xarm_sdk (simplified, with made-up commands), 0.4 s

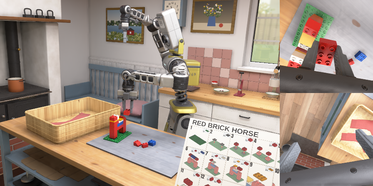R 399 -63 536, 0 0 -100, 0 100 0, 110. L 374 396 163, 0 -1 -100, -96 28 0, 30. Base. Camera 393 1793 618, -6 -97 -24, -100 5 3
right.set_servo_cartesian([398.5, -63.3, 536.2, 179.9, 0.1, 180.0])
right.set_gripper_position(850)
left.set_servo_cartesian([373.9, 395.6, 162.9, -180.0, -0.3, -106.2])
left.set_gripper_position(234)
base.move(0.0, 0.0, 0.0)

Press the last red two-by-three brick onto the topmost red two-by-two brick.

right.set_servo_cartesian([398.6, -63.4, 536.2, 179.9, 0.1, 180.0])
left.set_servo_cartesian([438.8, 441.5, 181.6, -180.1, 0.1, -118.7])
left.set_gripper_position(0)
base.move(-0.2, -0.1, 0.0)
